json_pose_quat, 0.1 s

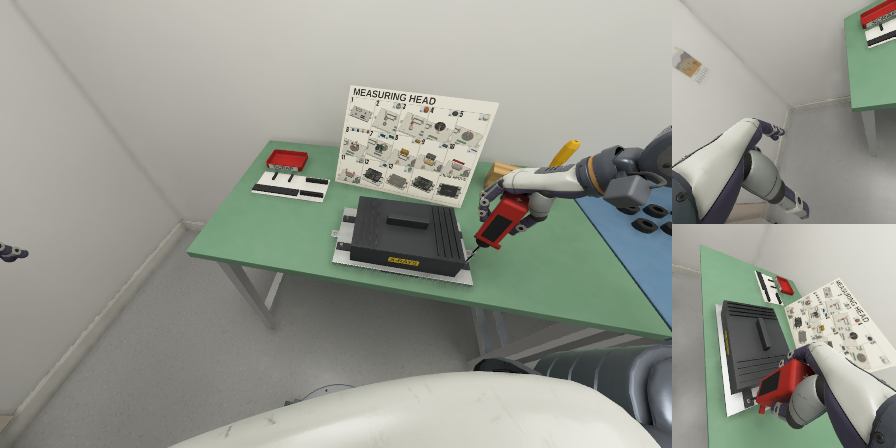R 338 -393 180, -2 4 -100, 92 39 -1, 35, tips 11 19 124, 25 68 125, 6 71 125, -11 43 56, -22 41 51. L 394 456 188, 0 1 -100, -98 -20 0, 96, tips 15 12 123, 23 -106 124, 7 -106 126, -10 -41 66, -22 -39 59. Base. Head -13 49. Camera 125 -16 507, 64 -15 -75, -23 -97 0
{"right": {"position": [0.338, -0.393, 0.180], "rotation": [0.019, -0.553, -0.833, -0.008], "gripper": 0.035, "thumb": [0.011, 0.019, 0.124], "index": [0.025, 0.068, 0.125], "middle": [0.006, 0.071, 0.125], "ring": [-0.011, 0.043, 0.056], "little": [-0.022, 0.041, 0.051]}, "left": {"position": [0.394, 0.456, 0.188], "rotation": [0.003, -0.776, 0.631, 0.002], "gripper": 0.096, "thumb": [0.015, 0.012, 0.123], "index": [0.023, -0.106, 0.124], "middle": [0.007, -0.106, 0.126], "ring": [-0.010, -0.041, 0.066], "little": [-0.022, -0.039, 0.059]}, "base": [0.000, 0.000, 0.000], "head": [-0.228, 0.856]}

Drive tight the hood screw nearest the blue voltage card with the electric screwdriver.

{"right": {"position": [0.338, -0.396, 0.173], "rotation": [0.017, -0.563, -0.826, -0.006], "gripper": 0.020, "thumb": [0.030, 0.062, 0.106], "index": [0.022, 0.052, 0.120], "middle": [0.005, 0.049, 0.116], "ring": [-0.010, 0.042, 0.056]}, "left": {"position": [0.395, 0.455, 0.188], "rotation": [0.003, -0.776, 0.631, 0.003], "little": [-0.021, -0.039, 0.059]}}
